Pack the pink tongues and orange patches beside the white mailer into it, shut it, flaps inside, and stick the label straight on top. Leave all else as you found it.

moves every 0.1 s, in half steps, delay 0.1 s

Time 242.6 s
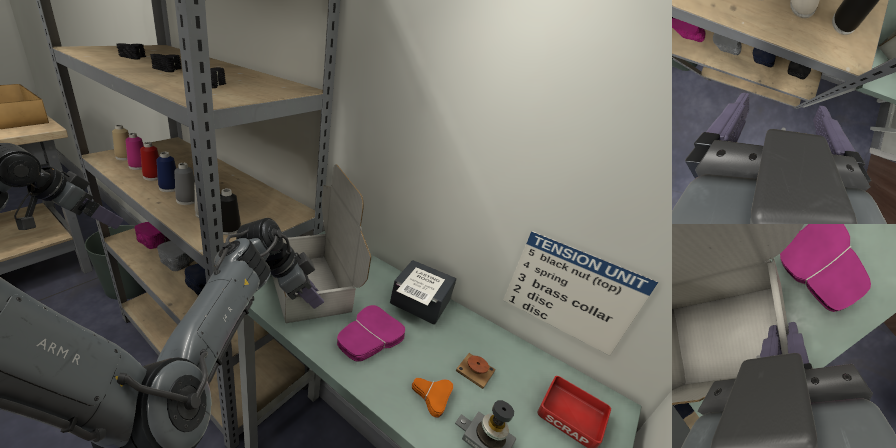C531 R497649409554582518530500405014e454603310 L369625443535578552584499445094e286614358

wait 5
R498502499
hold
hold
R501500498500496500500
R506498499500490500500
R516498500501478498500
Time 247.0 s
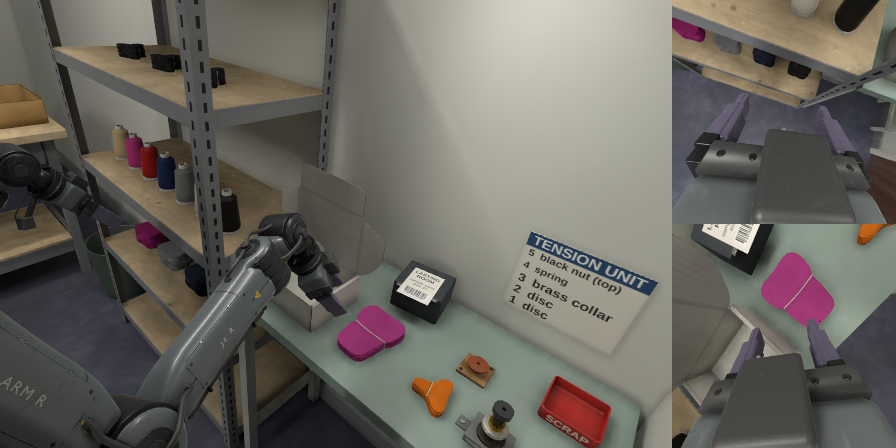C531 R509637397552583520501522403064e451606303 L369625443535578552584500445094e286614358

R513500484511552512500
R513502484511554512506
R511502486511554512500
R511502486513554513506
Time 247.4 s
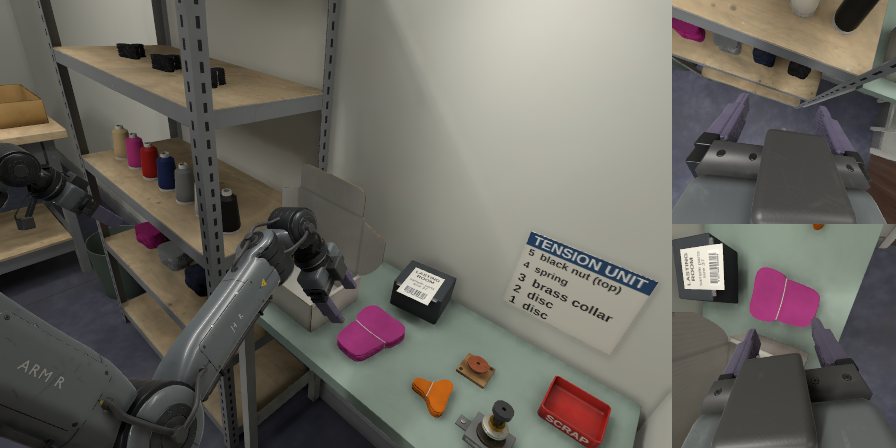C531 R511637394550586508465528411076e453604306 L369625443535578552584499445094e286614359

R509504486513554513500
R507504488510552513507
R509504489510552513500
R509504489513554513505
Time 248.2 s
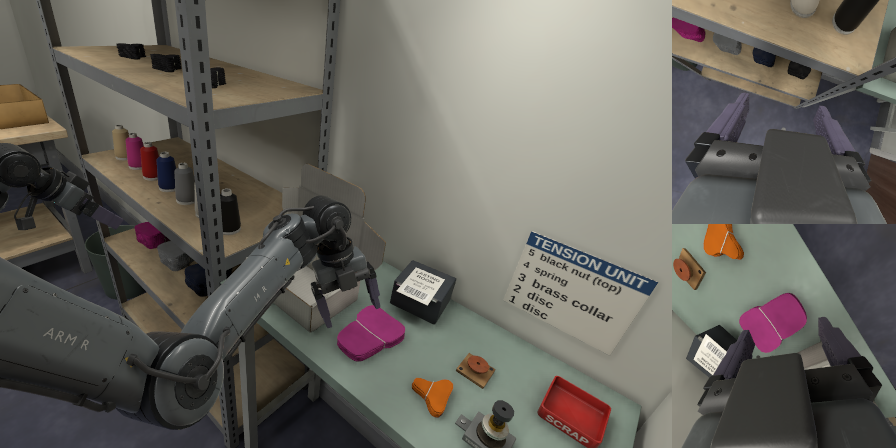C531 R515639389528596490406525478094e456598321 L369625443535578552584500445094e286614359

R505502497510554513500
R505502497508554512500e501488524
R504502498508554512500
R504502498508554512500
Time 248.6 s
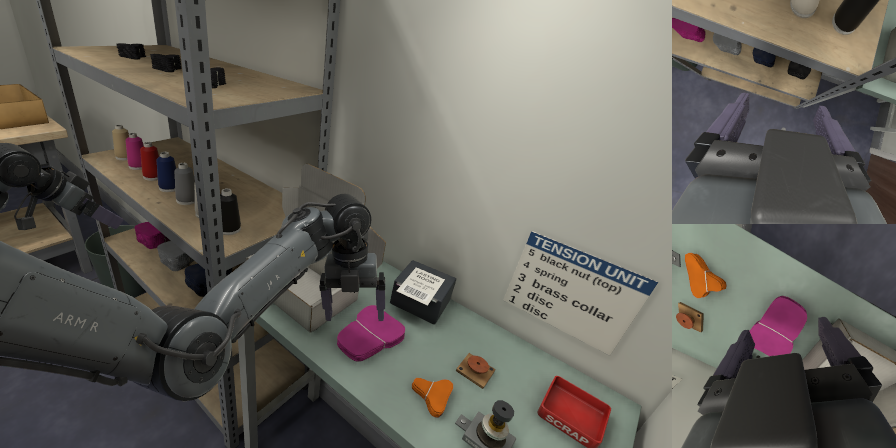C531 R516639388513598488403515520094e456595327 L369625443535578552584500445094e286614359

R507502501507554513500
R506502505507554513500
R505500507507554511500
R505500504505550509500
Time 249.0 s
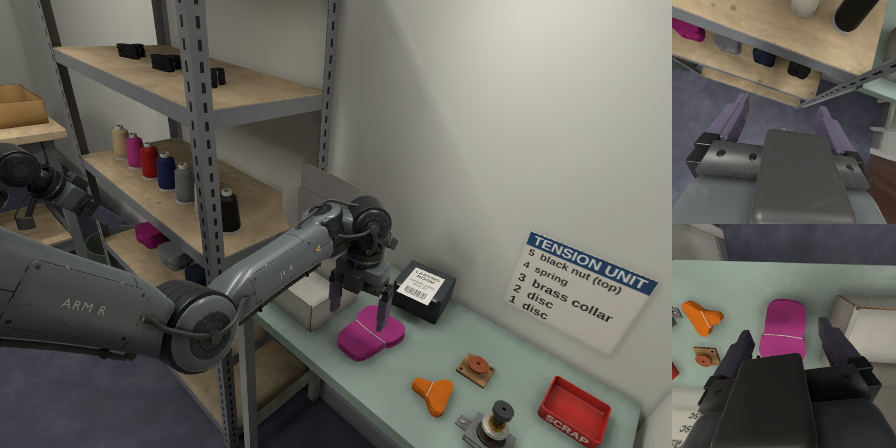C531 R518640389499600492419504559094e458590334 L369625443535578552584499445094e286614359

R503500503502530507500
R502500501500510503500
hold
hold
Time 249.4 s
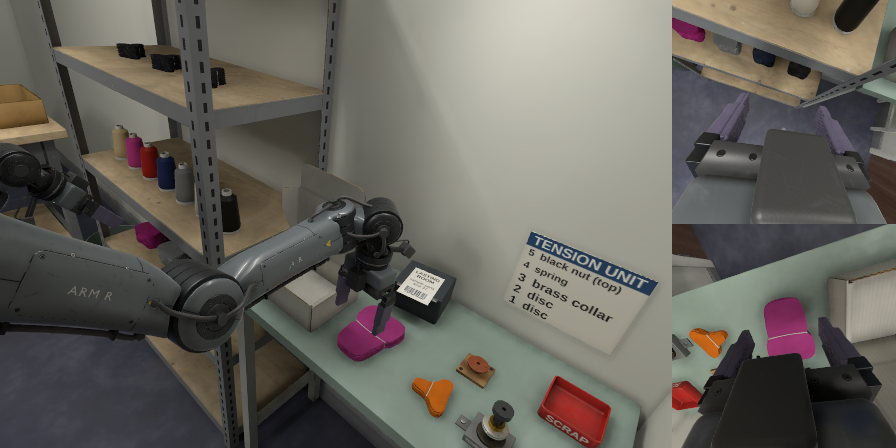C531 R518640389493600494432500573094e458588336 L369625443535578552584499445094e286614359

R502536501
R503570503
R499576502500498500500
R499564502
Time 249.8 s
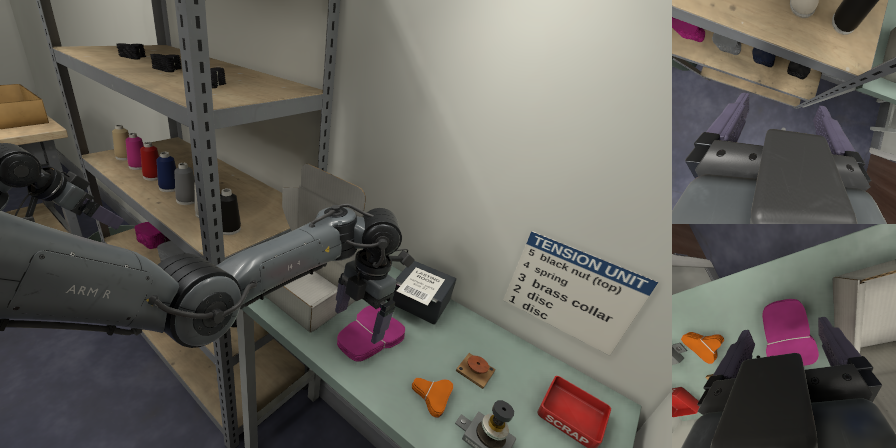C531 R519647389493600494432500573094e456587339 L369625443535578552584499445094e286614359

R500554500
R501542498501500498460
R498526499501500498460
R498510499500500500460
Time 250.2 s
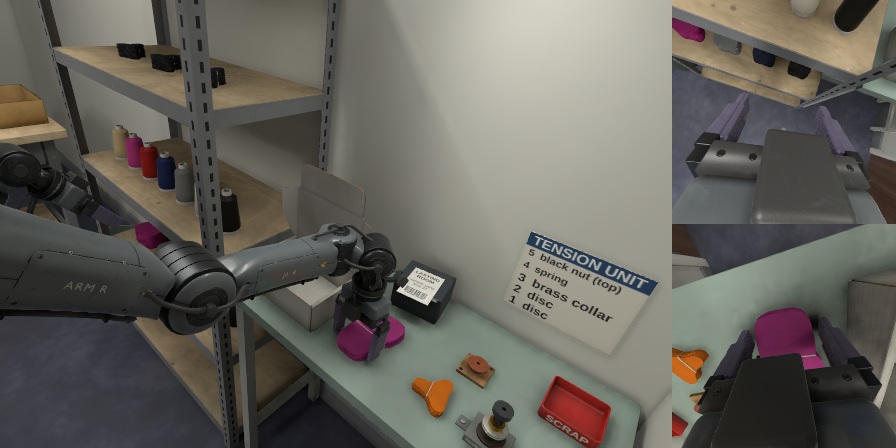C531 R518660389493600494431500573094e455586342 L369625443535578552584499445094e286614359

R500502500
hold
R500500500500500500462
hold
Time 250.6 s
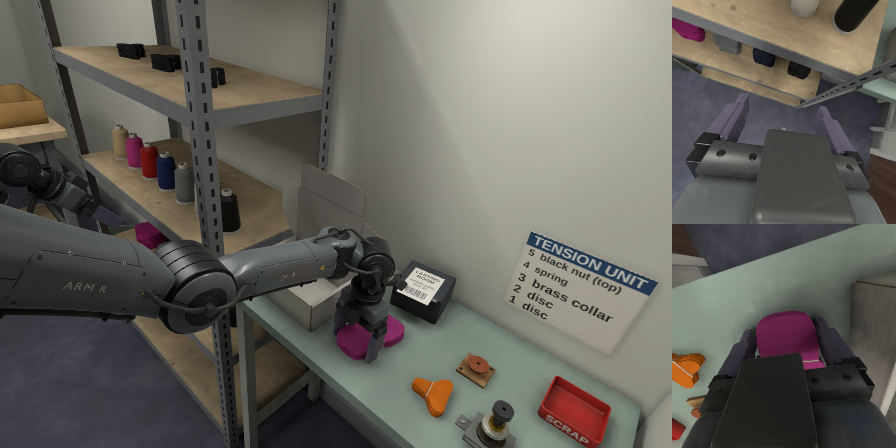C531 R518661389493600494431500573085e454586342 L369625443535578552584499445094e286614358

hold
hold
hold
hold
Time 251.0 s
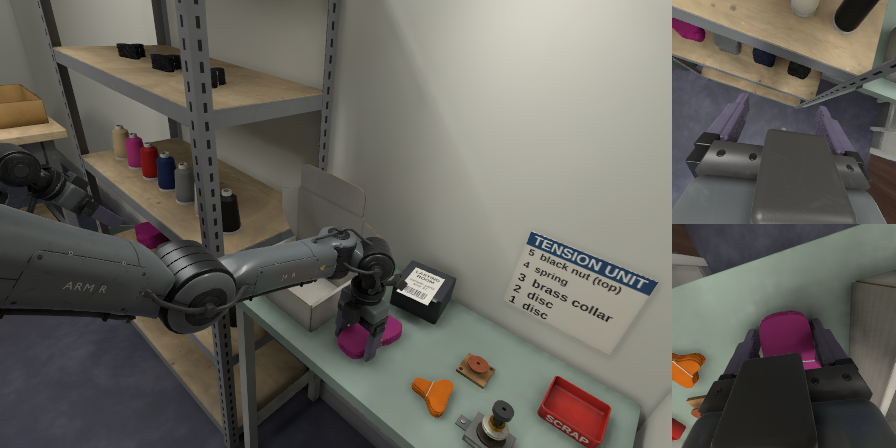C531 R518661389493600494431500573072e454586342 L369625443535578552584499445094e286614358

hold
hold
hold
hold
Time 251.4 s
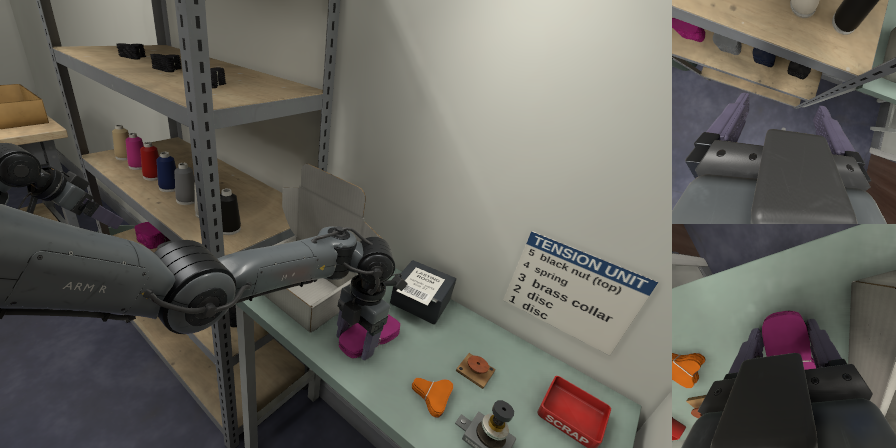C531 R518661389493600494431500573064e454586342 L369625443535578552584499445094e286614358

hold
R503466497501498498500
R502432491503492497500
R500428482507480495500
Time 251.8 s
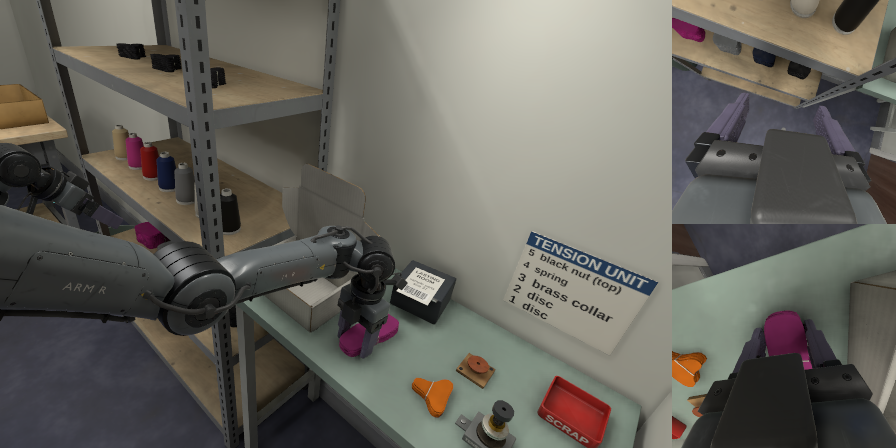C531 R518658389494600495431500572057e454587341 L369625443535578552584500445094e286614358

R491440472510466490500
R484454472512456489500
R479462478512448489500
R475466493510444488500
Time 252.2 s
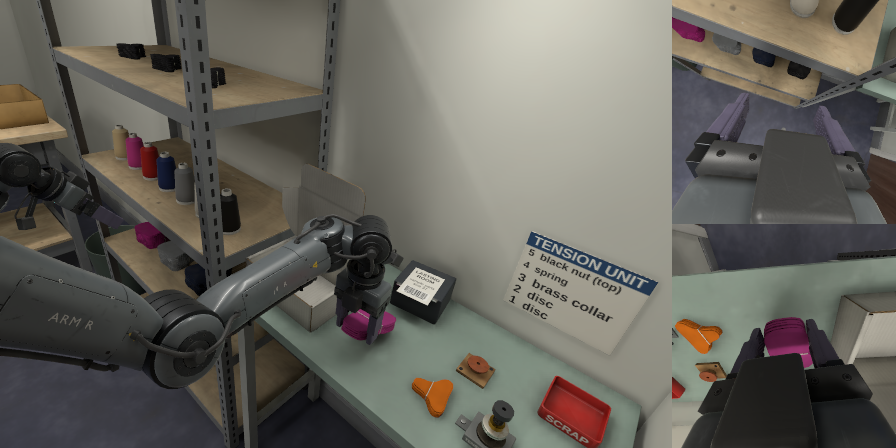C531 R516644383502600502413501550054e452599325 L369625443535578552584499445094e286614358

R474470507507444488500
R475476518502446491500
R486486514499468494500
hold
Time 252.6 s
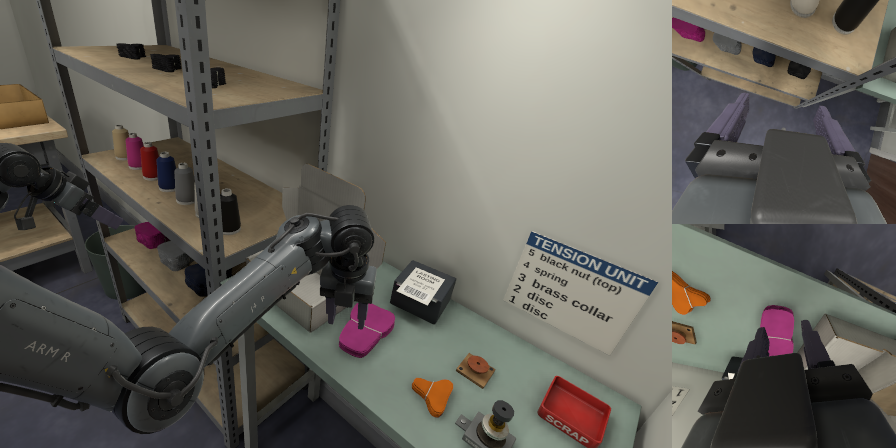C531 R511637385508599508401507512048e448603320 L368625443535578552584499445094e286614358

hold
R517504511492522506535
R532510524483544515540
R540508530480552518540
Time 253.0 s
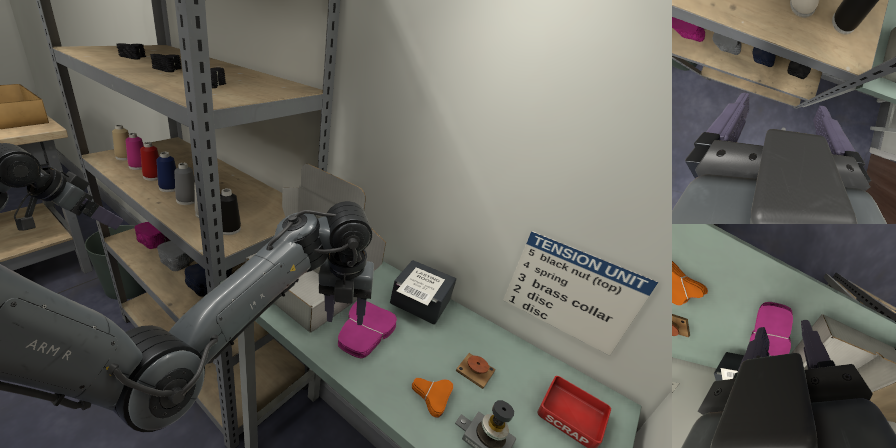C531 R513638387506600503403505522048e453597327 L368625443535578552584500445094e286614359

R535508526483550515540
R518506512488530508534
R503502503496510502500
R500502497500502500500
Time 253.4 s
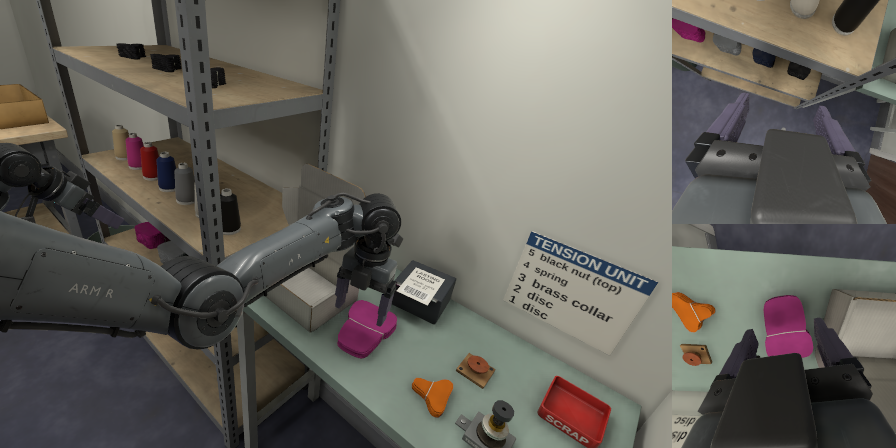C531 R519639391496600492413500549094e458586338 L369625443535578553584500445094e286614359

hold
hold
hold
hold
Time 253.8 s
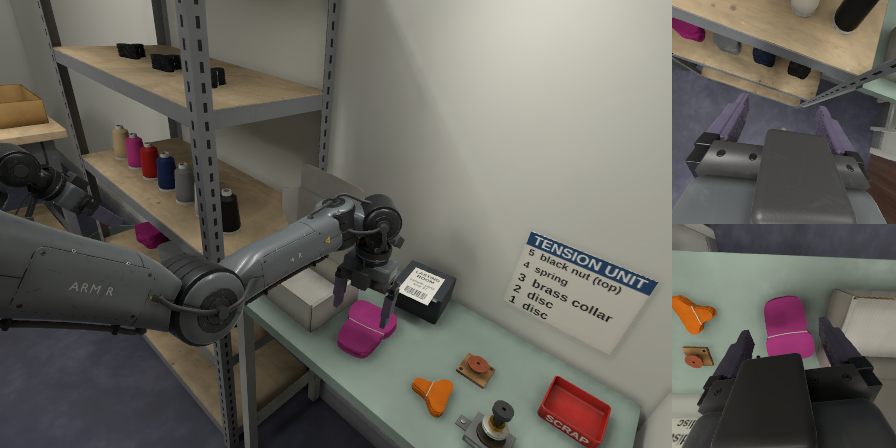C531 R519640391496600492413500549094e458587338 L369625443535578552584499445094e286614358

hold
hold
R500536500
R500572497500502500500
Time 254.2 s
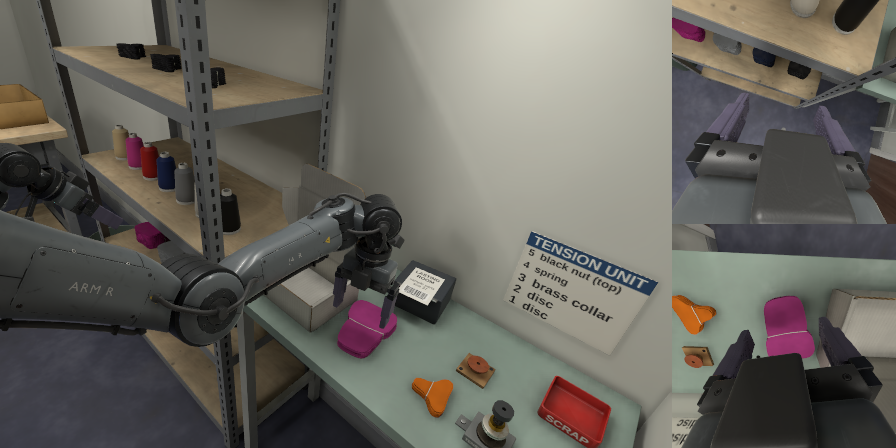C531 R519640391496600493413500549094e458587338 L369625443535578552584499445094e286614358

R494578498500504500500
R497564497
R501552498
R501542498500500500460
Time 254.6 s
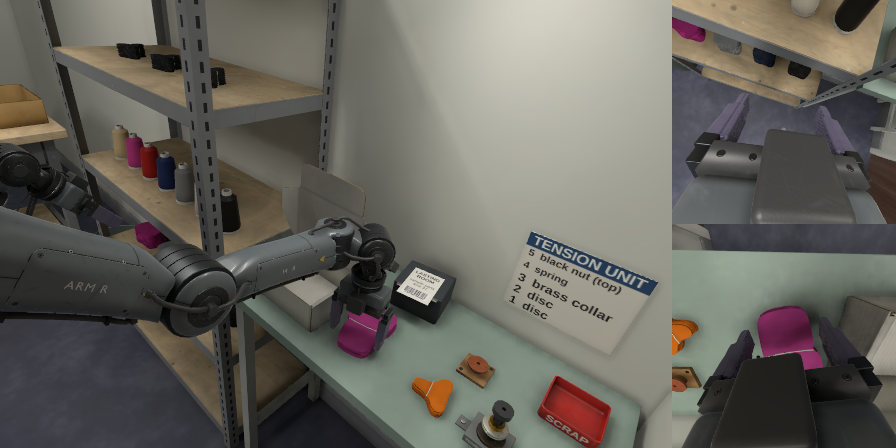C531 R519658390495600492414500551094e455586342 L369625443535578552584500445094e286614359

R500526500500500500460
R500510500501500498460
hold
hold
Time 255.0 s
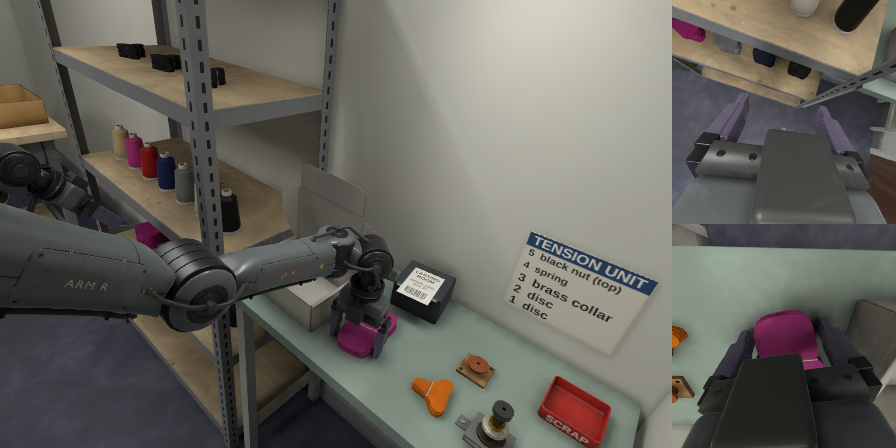C531 R519661390496600493414500551086e454586343 L369625443535578552584499445094e286614358

R500500500499500502462
hold
R500500500500500500500
hold
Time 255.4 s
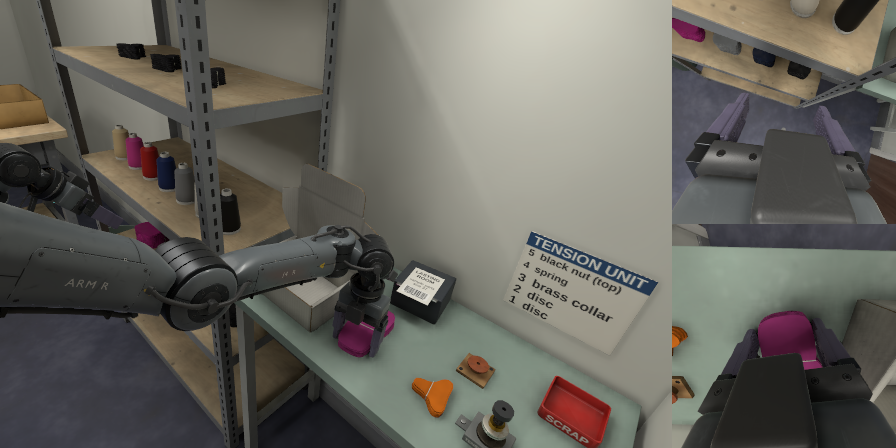C531 R519661390495600492414500551075e455585343 L369625443535578552584499445094e286614358

hold
hold
hold
hold
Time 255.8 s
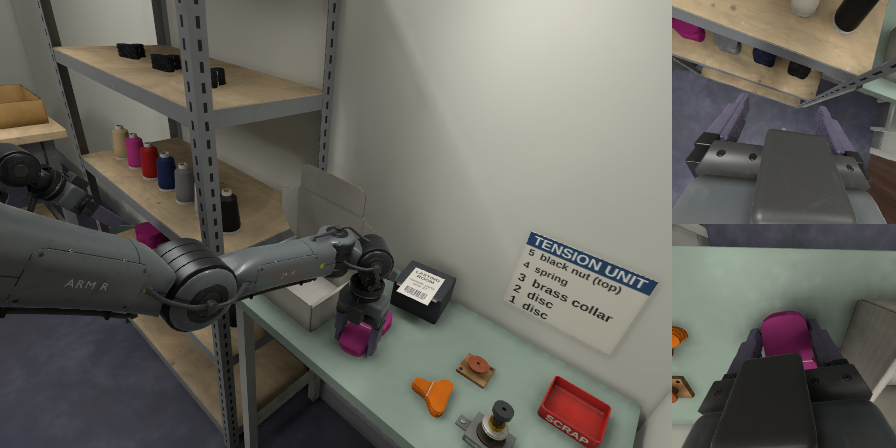C531 R519661390496600493414500551066e455585343 L369625443535578552584499445094e286614358

hold
hold
hold
R502464494500498500500
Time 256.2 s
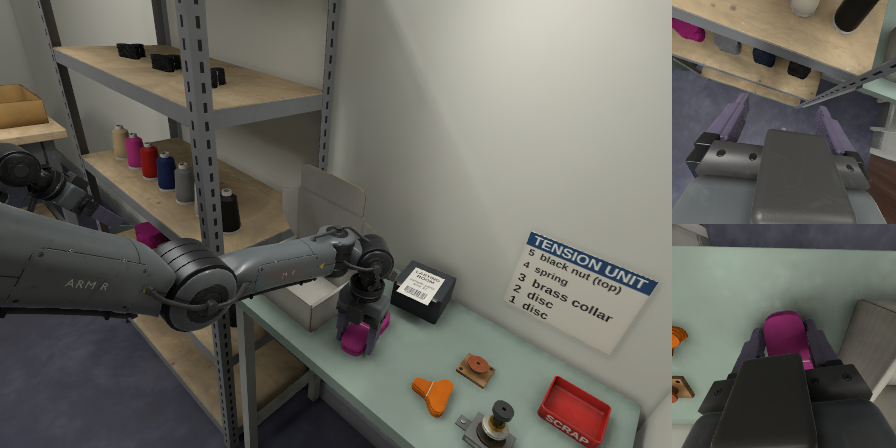C531 R519661390496600493414500551059e455585343 L369625443535578552584499445094e286614358

R506430487504492501500
R508424471511480499500
R507434454517468498500
R499448453518456497492
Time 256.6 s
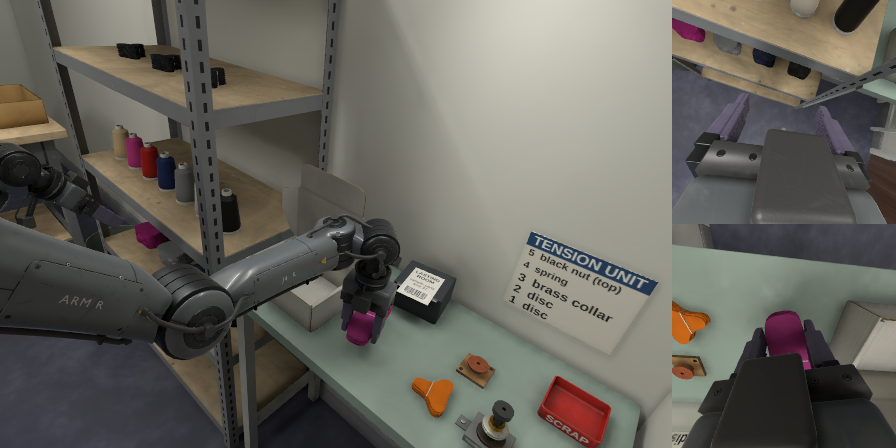C531 R520646384497600500407497538055e455594332 L369625443535578552584499445094e287614358

R497456466515446494500
R488462493509442492500
R479468519502444491500
R467476543495444491504
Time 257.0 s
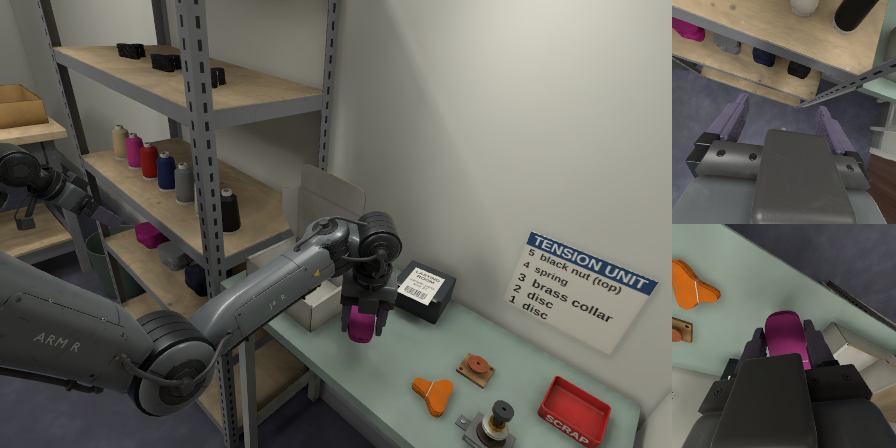C531 R517638382501600506400501496054e452600324 L369625443535578552584499445094e286614358

R464480561489444491500
R457488578487444494500
R451494592487446497500
R449500600490450500500
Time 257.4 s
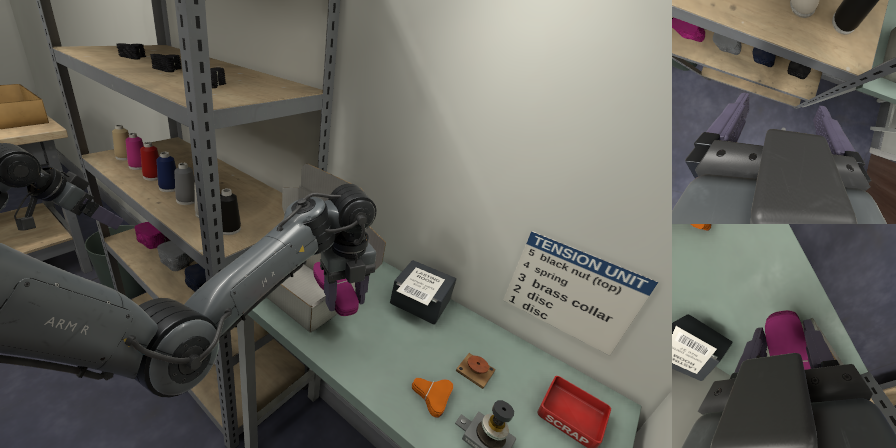C531 R508635398505600498411503455054e451596332 L369625443535578552584499445094e286614359

R448508605493456499500
R447512606494460501500
R450512599494464501500
R471508561497478500500
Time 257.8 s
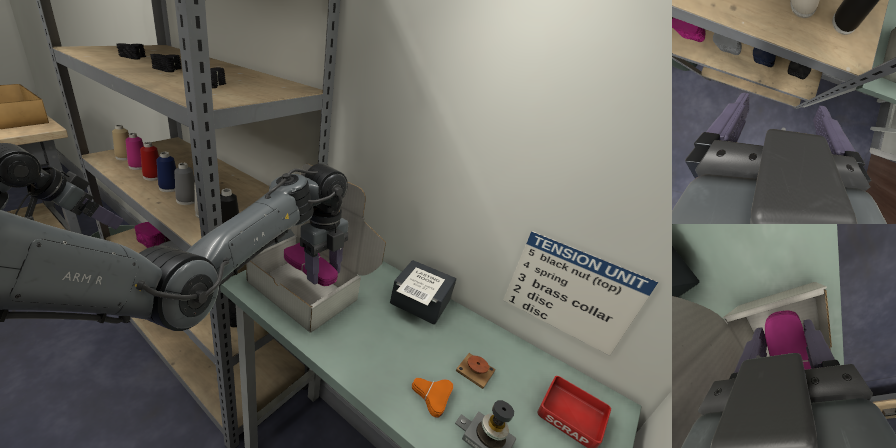C531 R497637421506600493430499429055e447585349 L369625443535578553584500445094e286614359

R491502521
hold
hold
R500538500
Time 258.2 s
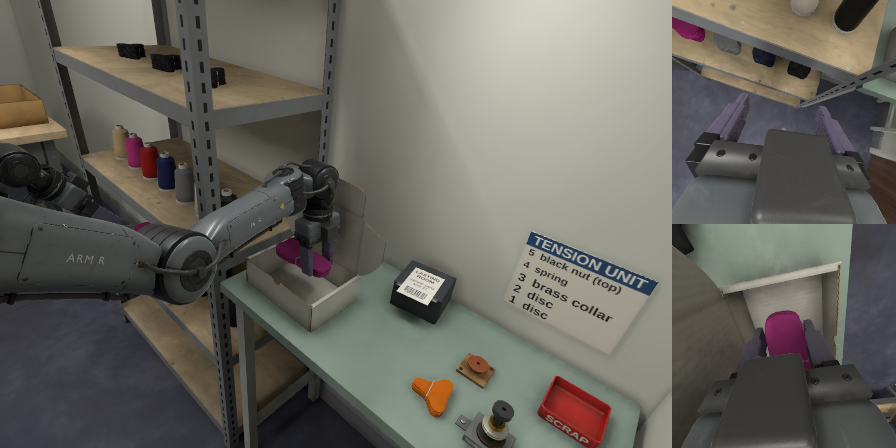C531 R496637424506600494432500427055e446584351 L369625443535578552584499445094e286614359

R502574501e493504499
R500582497e495500503
R501572498
R502558501
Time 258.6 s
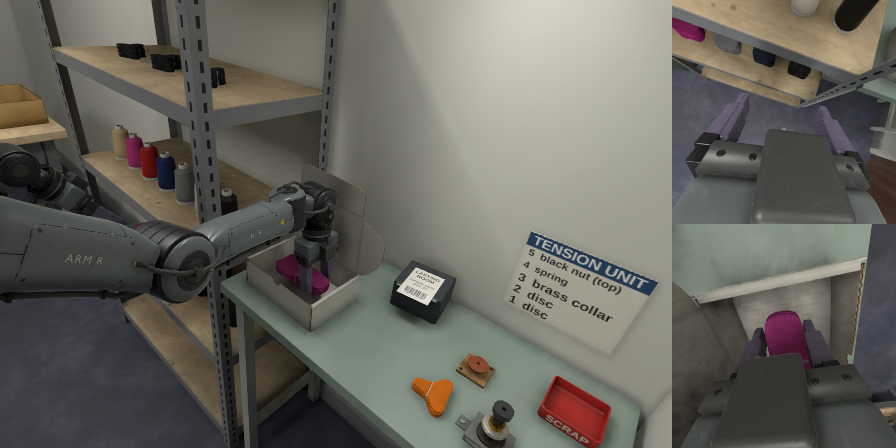C531 R496652423506600493432499427055e445583352 L369625443535578552584499445094e286614359

R500542503503500500540
R500524500
R500508500
hold
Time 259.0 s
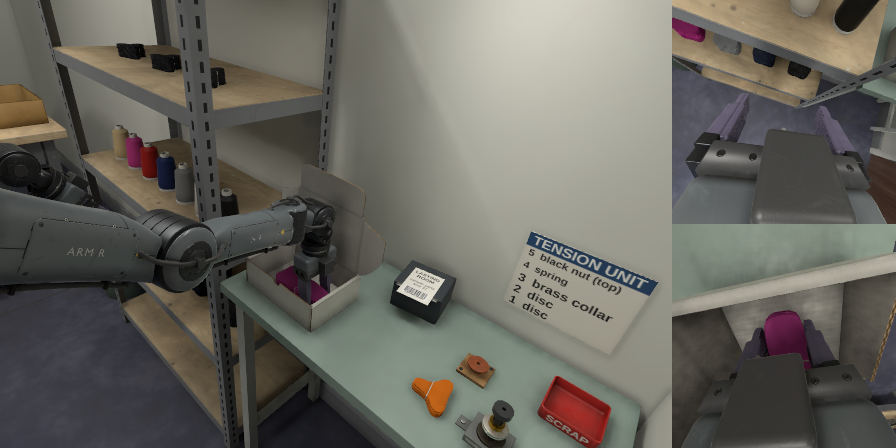C531 R496660424506600494432500427070e445581354 L369625443535578552584499445094e286614359

hold
R500500500
hold
hold
hold
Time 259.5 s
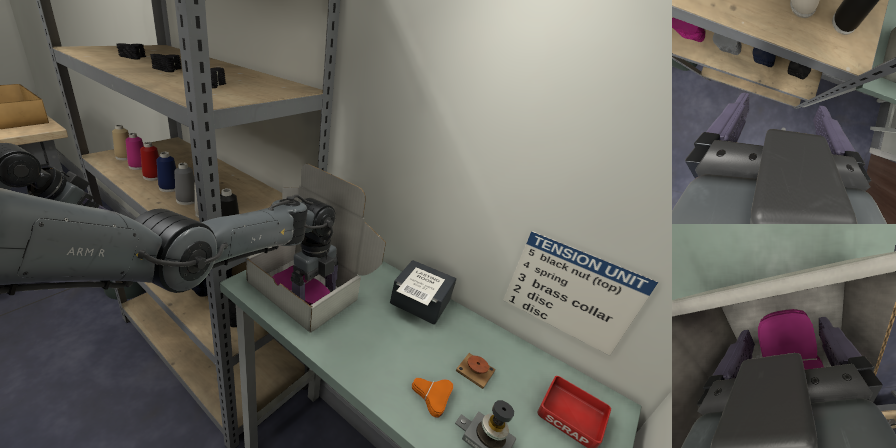C531 R496660424506600494432500427094e445581354 L369625443535578552584499445094e286614359

R501454498
R503408497
R508402484500508500500
R519416467502520501500
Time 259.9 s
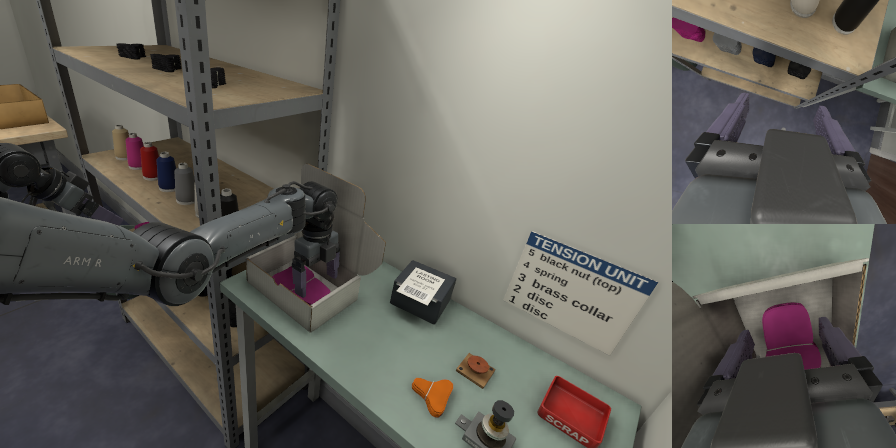C531 R497645423506600495430501429094e445586350 L369625443535578552584499445094e286614358

R538440441506534502500
R555464416509548502500
R570482405512556502500
R579490407513558500500
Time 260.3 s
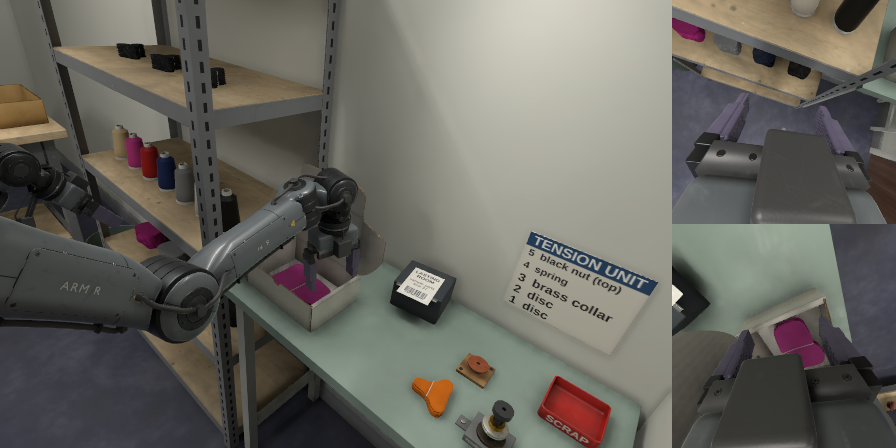C531 R506636409504600499413503451094e449591342 L369625443535578552584499445094e286614358

R583498410511560499500
R588502414513558497500
R589506416514558499500
R591510417513556500500
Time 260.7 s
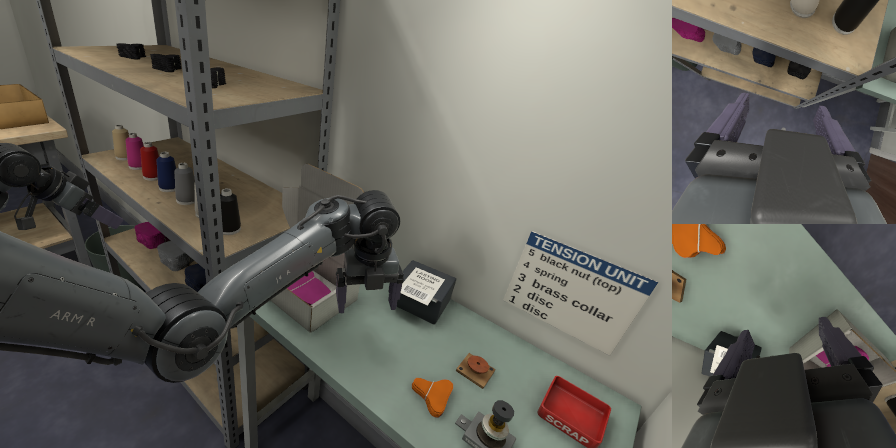C531 R527635387507599509400507500094e455594330 L369625443535578552584499445094e287614358

R590514418512556502500
R588514417512556502500
R584514413514554501500e524486489
R575512417513548503500e524484489
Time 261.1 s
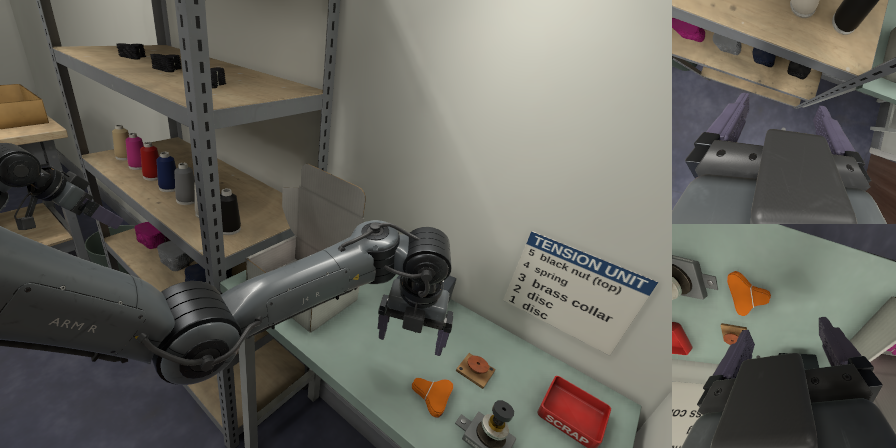C531 R544638371509599514407504537094e459592329 L369625443535578552584499445094e286614358

R546508447509530502500
hold
hold
hold
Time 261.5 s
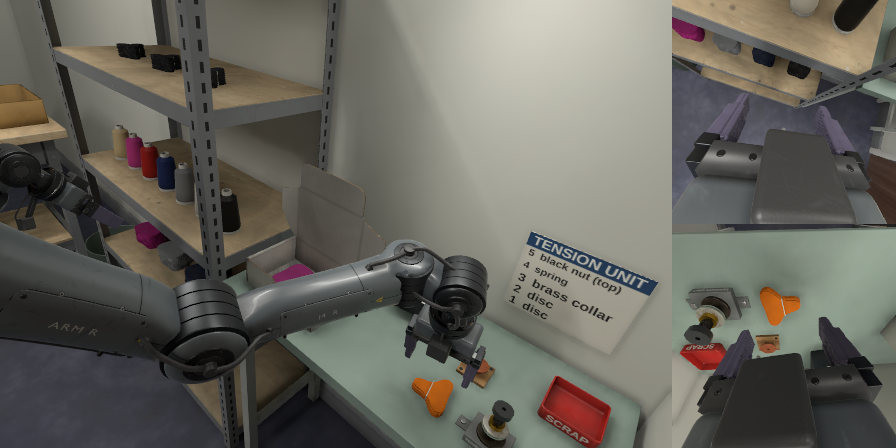C531 R552639361511598518416500554094e463589327 L369625443535578552584499445094e286614358

hold
hold
R507536504500498500500
R512570507
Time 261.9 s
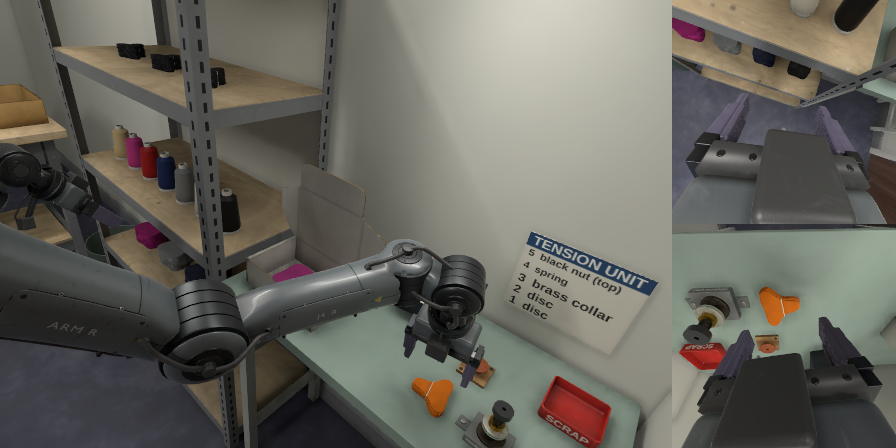C531 R553643361511598518415500553094e463589328 L369625443535578552584499445094e286614358

R508574512500498500500
R507564511500498500500
R505554507
R503544503500500500460
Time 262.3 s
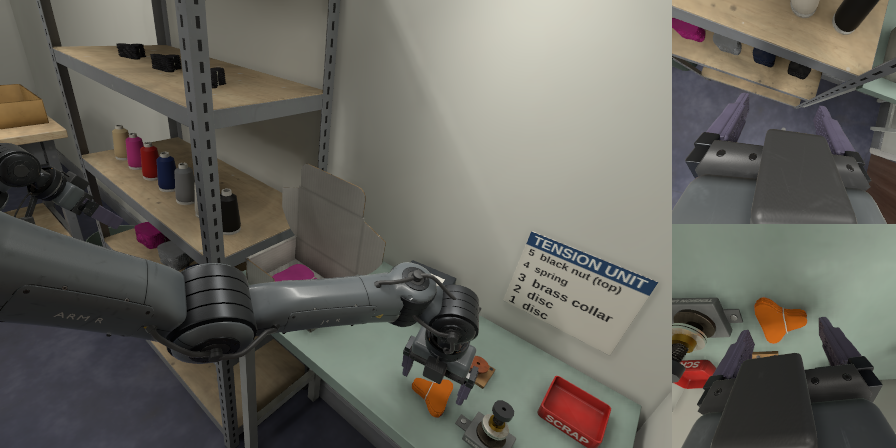C531 R554657363510598518415500552094e466585331 L369625443535578552584499445094e286614358

R500526503500500500460
R502508501501500498460
hold
R500500500500500500500
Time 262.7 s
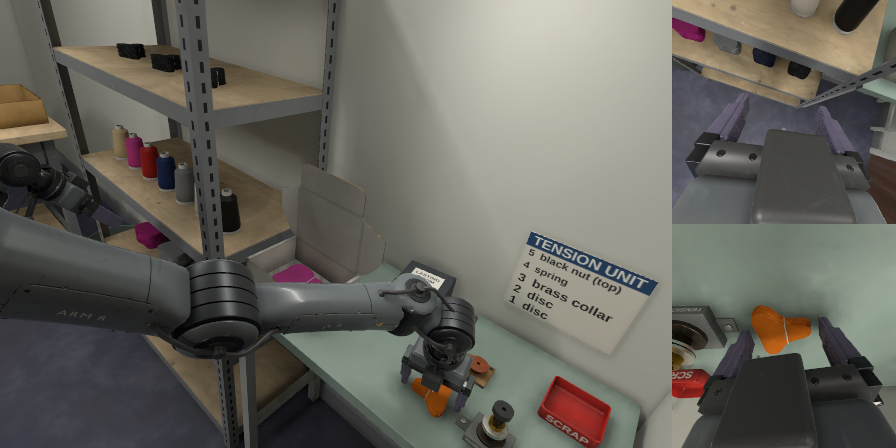C531 R555660364511598518415500552086e466584331 L369625443535578552584499445094e286614358

R498502499499500502460
R500500500500500500473
hold
hold
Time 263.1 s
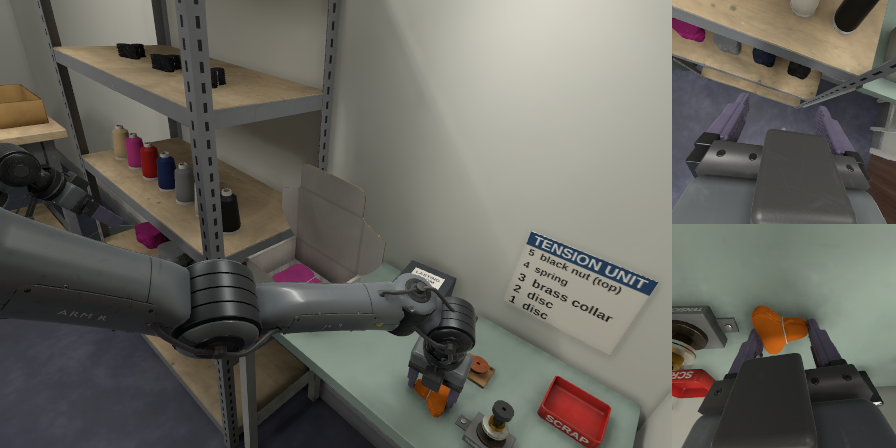C531 R555661364511598518415500552062e467584331 L369625443535578552584499445094e286614358

hold
hold
hold
hold
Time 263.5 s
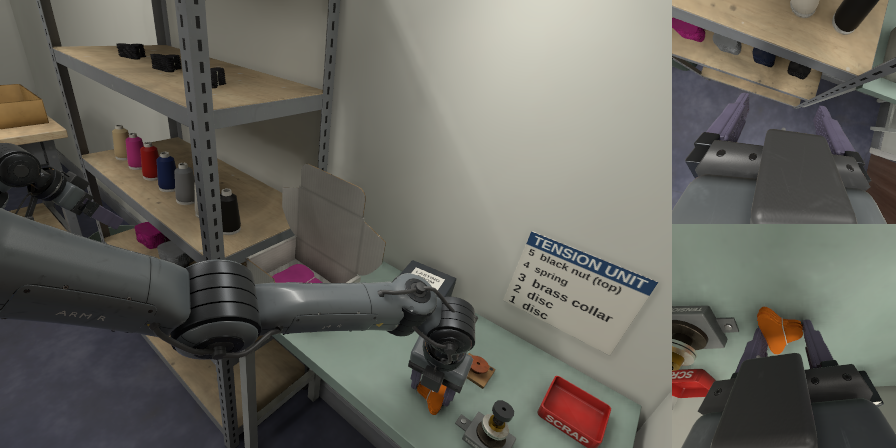C531 R555660364511598518415500552051e466584331 L369625443535578552584499445094e286614358

hold
hold
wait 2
R494466501500498500500
R485432506500494500500
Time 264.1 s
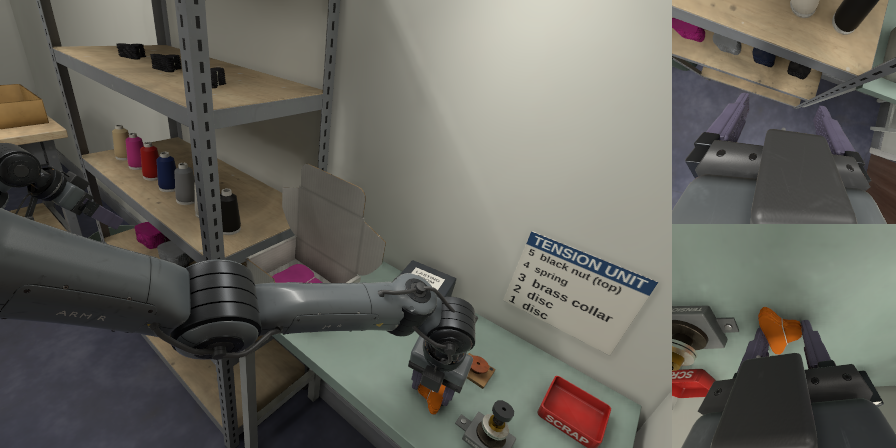C531 R554660364511598518415500552049e465585331 L369625443535578552584499445094e286614358

R467428528501484498500
R447442550501474498500
R429454568501464498500
R420460576501456498500
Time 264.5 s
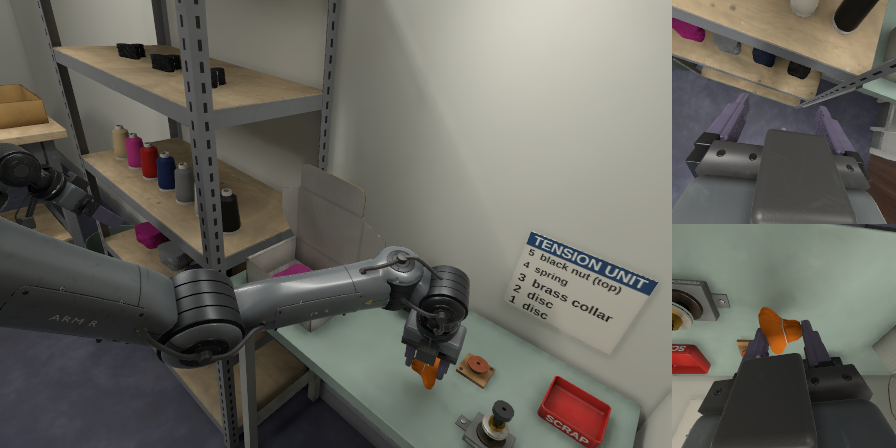C531 R548646369510597520409501542049e459590332 L369625443535578552584499445094e286614358

R414466580500452500500
R413470579500450500500
R411474577499448502500
R410478579499448502500
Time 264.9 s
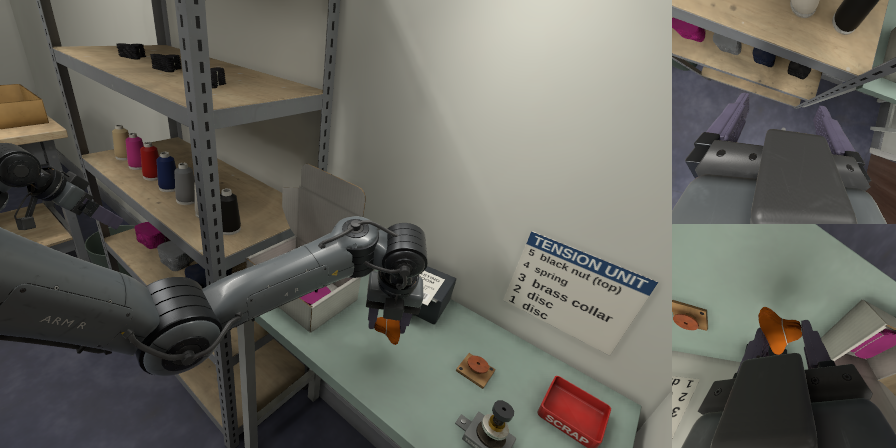C531 R527638388503597522400502503049e450595334 L369625443535578552584500445094e286614359

R412484580499450502500
R412488580497450503500
R413492581497452500500
R416498584500456500500
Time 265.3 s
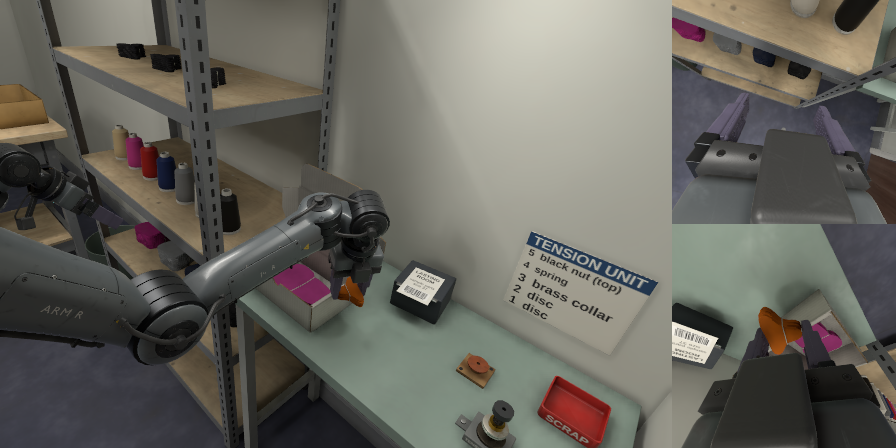C531 R507635406493598519407500464049e444594340 L369625443535578552584500445094e286614359

R419504586500458503500
R424506590499458502500
R429508594500460500500
R436512588503466500500e482460547
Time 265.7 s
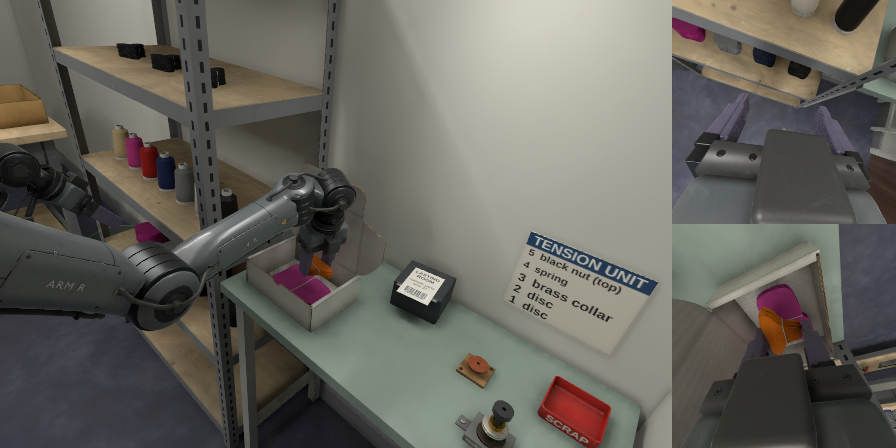C531 R492636423487598515421499439049e440589349 L369625443535578552584500445094e286614359

R460508552503480500500
R487502516
hold
hold
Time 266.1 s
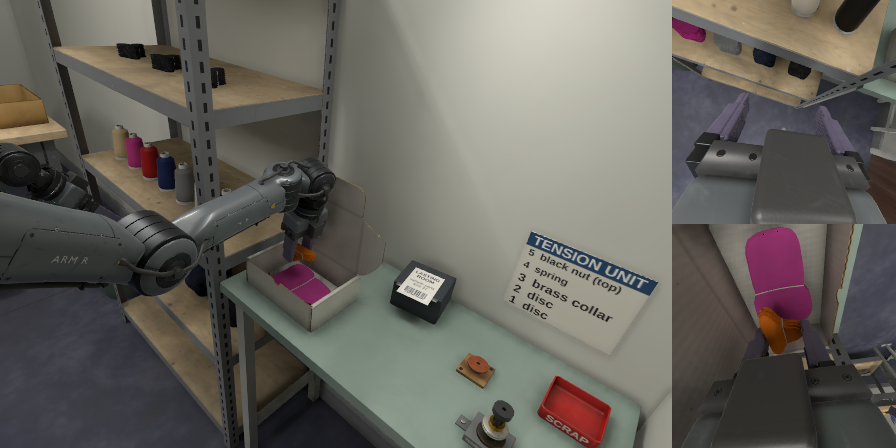C531 R483637436485598514432500427049e438584355 L368625443535578552584500445094e286614359

hold
hold
R501542498
R500578497
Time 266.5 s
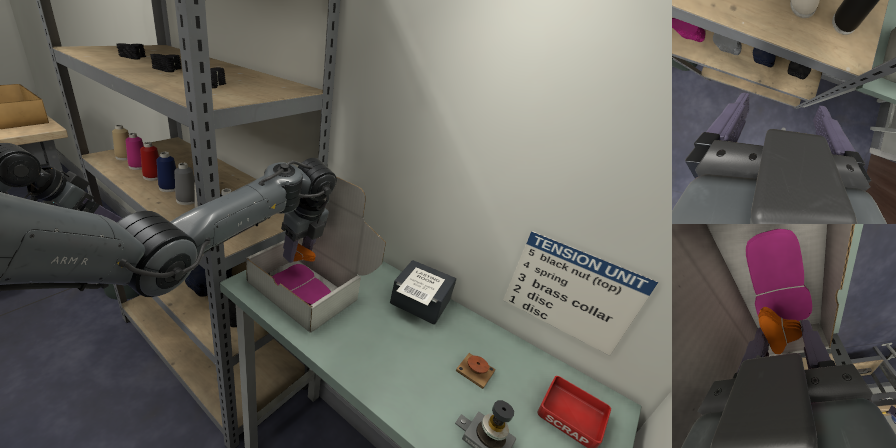C531 R483638435485598515432501427049e438583356 L369625443535578552584499445094e286614358

R497578497
R497556500500500500540
R502530501500500500540
R502510501500500500540
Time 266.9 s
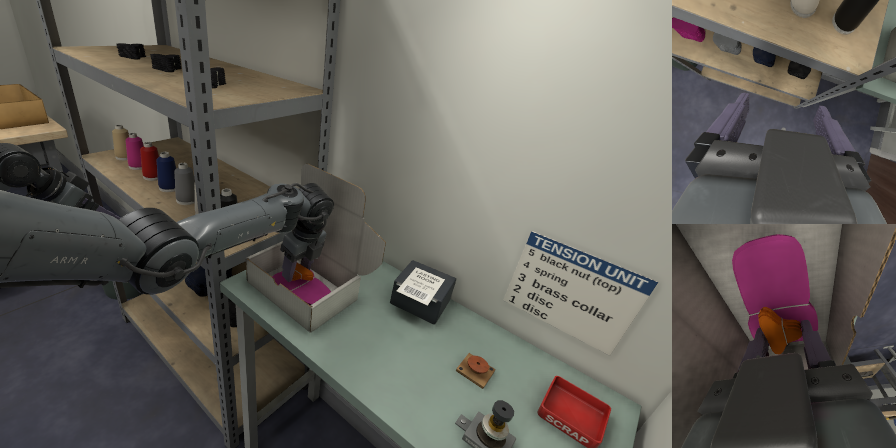C531 R482653435484598514432499427049e439582356 L369625443535578552584499445094e286614359

R500502500500500500540
R500500500500500500540
R500500500500500500538
hold
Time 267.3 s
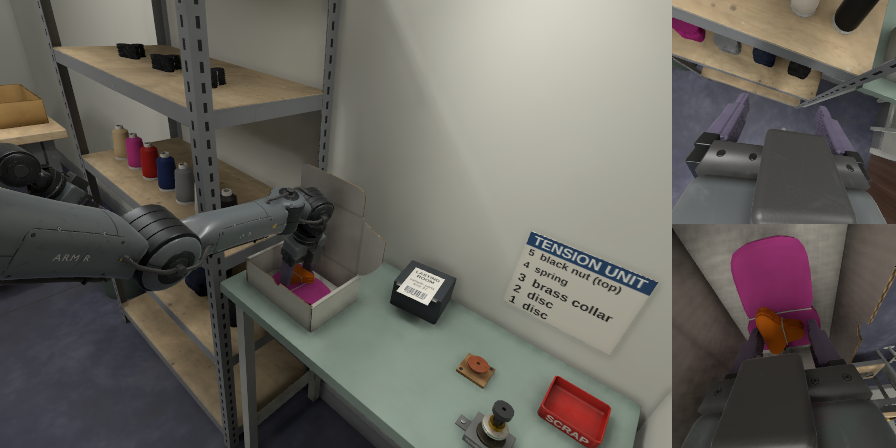C531 R483654435485598514432500427078e439582356 L369625443535578552584500445094e286614358

hold
hold
R517492485498500496500
R535486467494500492500
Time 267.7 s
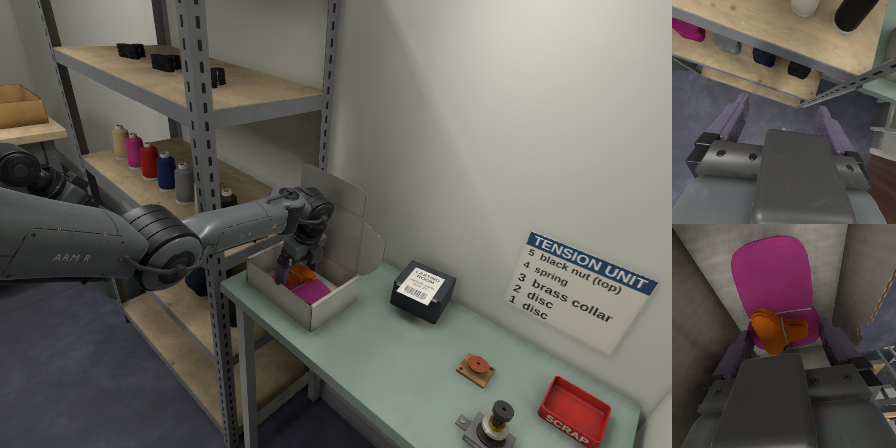C531 R483653435485598514432500427094e439583356 L369625443535578552584499445094e286614358

R552490452489500488500
R562496442486500486500
R565500439486500486500
R562500442487500487500
